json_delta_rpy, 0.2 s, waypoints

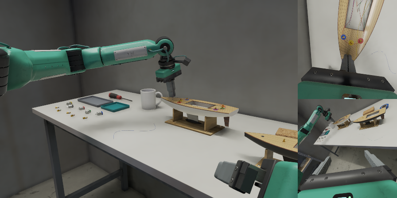R 608 -66 975, -2 90 -43, 89 -18 -42, 110. L 556 693 918, 14 14 -98, -69 -70 -20, 1. Camera 477 -300 1153, -2 97 -25, 100 1 -4

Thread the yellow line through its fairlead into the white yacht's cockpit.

{"right": {"position": {"x": -0.1, "y": 0.1, "z": 0.0}, "rotation": {"roll": 0.1, "pitch": 0.0, "yaw": 0.0}}, "left": {"position": {"x": 6.8, "y": -1.8, "z": -6.6}, "rotation": {"roll": 0.0, "pitch": 0.0, "yaw": 0.1}, "grip": 0.05}}
